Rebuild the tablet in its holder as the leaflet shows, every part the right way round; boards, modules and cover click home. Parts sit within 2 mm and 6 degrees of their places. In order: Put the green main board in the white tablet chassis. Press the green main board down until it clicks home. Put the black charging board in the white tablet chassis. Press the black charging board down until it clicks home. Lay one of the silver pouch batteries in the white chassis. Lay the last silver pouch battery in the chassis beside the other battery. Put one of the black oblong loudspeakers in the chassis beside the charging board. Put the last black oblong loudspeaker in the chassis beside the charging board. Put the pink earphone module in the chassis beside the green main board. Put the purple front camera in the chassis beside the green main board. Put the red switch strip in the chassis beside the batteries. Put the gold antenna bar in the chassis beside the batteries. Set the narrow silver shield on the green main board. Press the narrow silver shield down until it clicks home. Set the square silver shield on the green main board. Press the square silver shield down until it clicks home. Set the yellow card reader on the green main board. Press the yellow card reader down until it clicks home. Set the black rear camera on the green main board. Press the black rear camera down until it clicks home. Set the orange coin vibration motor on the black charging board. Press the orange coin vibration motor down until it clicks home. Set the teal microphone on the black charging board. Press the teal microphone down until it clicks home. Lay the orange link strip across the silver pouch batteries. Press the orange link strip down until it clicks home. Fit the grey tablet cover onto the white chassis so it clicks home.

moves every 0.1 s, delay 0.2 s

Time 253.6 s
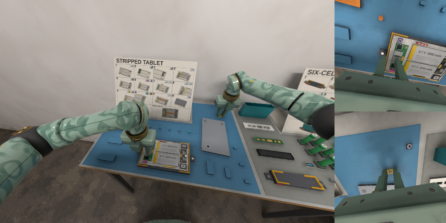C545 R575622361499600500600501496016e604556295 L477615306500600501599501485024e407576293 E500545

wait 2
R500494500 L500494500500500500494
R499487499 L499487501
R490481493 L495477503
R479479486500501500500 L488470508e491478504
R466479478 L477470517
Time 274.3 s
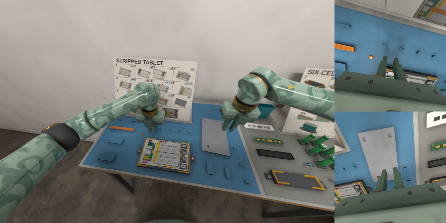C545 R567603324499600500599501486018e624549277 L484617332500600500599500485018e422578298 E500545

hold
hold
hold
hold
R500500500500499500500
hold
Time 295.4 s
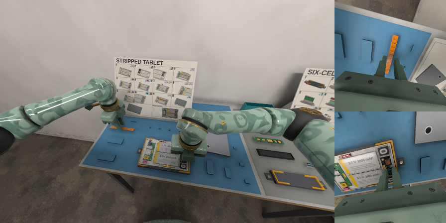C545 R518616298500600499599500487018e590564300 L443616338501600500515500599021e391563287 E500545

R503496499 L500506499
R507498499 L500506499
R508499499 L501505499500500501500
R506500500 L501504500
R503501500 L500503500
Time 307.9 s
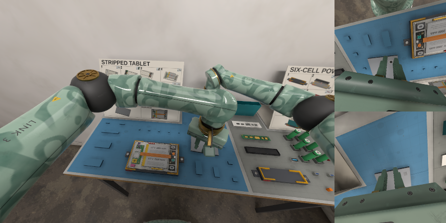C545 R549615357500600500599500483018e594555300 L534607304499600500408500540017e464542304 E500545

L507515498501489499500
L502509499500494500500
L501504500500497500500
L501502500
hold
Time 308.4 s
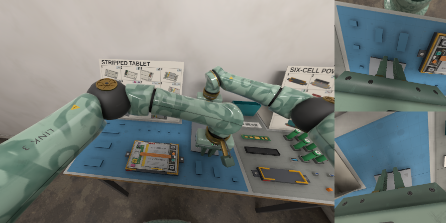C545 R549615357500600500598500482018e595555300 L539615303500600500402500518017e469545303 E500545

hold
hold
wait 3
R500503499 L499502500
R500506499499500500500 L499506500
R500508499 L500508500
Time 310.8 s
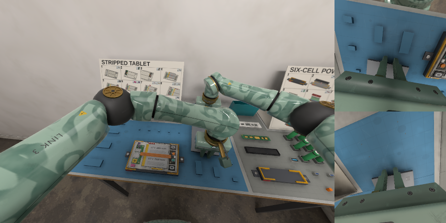C545 R549620356500600502598500483018e596557299 L540620304500600499402500518017e469548302 E500545

R490487485497508501500 L477485501503508500500
R488488481498513501500 L468486499503512499500
R486490477498517501500 L460488499502517499500
R485492474497519501500 L456490499502520500500
R484494471497521501500 L454492500502521500500
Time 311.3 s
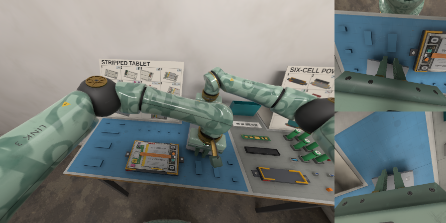C545 R546614352500600502596500471018e597555299 L531614302500600499404500530017e460544305 E500545

R483496469497522501500 L454494501502521500500e453503503
R482497468497522501500 L455495502502522500500
R480498466498522502500 L456496503502522499500
R479498465498522502500 L458497504502522499500
R477498464497522502500 L459498504502522499500
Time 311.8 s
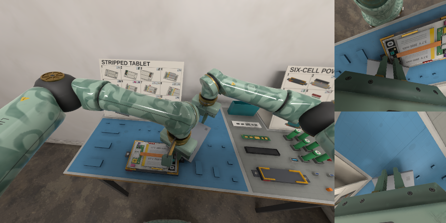C545 R539611339501600502575500433018e600558297 L504611299500600499426500567017e431544307 E500545

R476500464497521502500 L461499505502522499500
R474501463498521502500 L463499506502522499500
R473501463498522502500 L465500506502522499500
R471501462498522502500e485511504 L467500506502522499500
R469502462498522502500e482509505 L469502506502522498500
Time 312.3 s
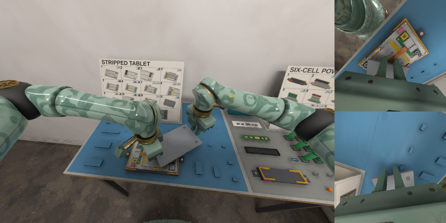C545 R531611324501600502546501411018e598562297 L484611300500600499455501589017e412547302 E500545

R469503464499521502500e480507506 L472502507502522498500e470513481
R471504468499519503500e480510506 L478503507501520498500
R475504473499516503500 L485504506501517498500
R479503479499513503500 L491503505501513498500
R483503484499509503500 L496503502501510498500
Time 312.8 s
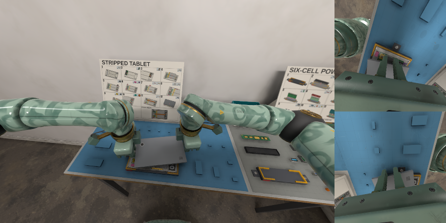C545 R518613305502600501504501400018e588567300 L465613303499600500496500600017e393553291 E500545

R487502490500505503500 L500502501501506498500
R490501495500503503500 L503501500500503498500
hold
hold
hold
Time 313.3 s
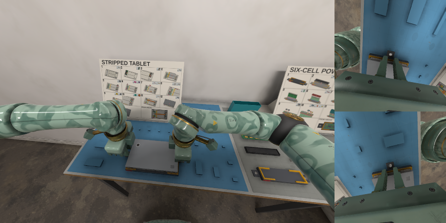C545 R513615299502600500490500400018e584570300 L461614305498600500510500600017e391554289 E500545

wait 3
R495500501 L507500498
R495501501 L507501498
R495502501500498502500 L507502498500499497500
R495501501
R494500501501499503500 L506500499
R494500501 L506500499
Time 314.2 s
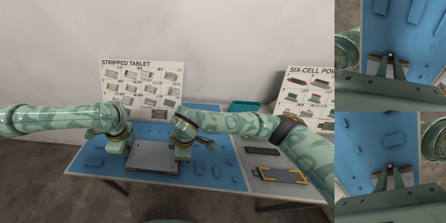C545 R514615299502600500491500400018e585571300 L461615305498600500509500600017e391555289 E500545

R495500500 L507501498
R495500500
R494500500 L506500498
R494501500 L506500498
R494502500 L506501498
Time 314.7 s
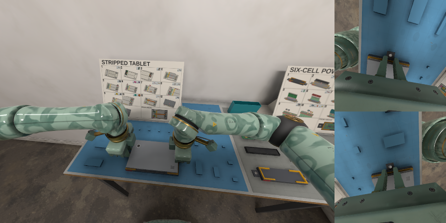C545 R514616300502600500491500400018e585571300 L461616305499600500509500600017e391555289 E500545

R494502501 L506502499
R494504501 L506504499
R494505501 L506505499
hold
hold
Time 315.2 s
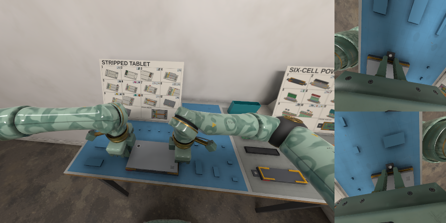C545 R514617300501600500491500400018e585572300 L461617306499600501509499600017e391556290 E500545

hold
R496501500500499502540 L505501498500500498540
R498498500500499502540 L503498498500500498540
R500496500500500502540 L500496498500500498540
R503494499500500502516 L497494499
R506488499 L495488500
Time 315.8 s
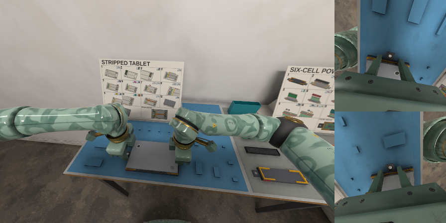C545 R514617299501600500492500400054e585572299 L461617305499600501509500600057e391556289 E500545

R506481499 L495481500
R507471499 L493470500
R508464499 L491463500
R510461498 L490462501
R510465498 L490465501
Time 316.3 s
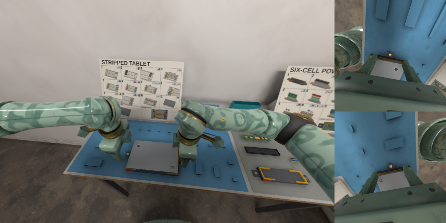C545 R516609299499600500492500400070e588567300 L458609305501600501509499600070e388550287 E500545

R508475498 L491475500
R506484499 L494484500
L497492500
R501498500
hold
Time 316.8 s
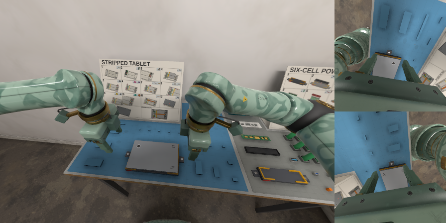C545 R521593299499600500492500400070e591558301 L454593306501600501509499600070e384541284 E500545

hold
hold
hold
hold
hold
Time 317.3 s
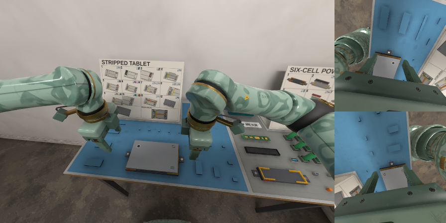C545 R521593299499600500492500400070e592557301 L453593306501600501509499600070e384540283 E500545

hold
hold
hold
hold
hold
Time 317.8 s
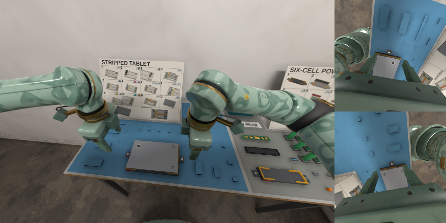C545 R521593299499600500492500400070e592557301 L453593306501600501509499600070e384540283 E500545

done
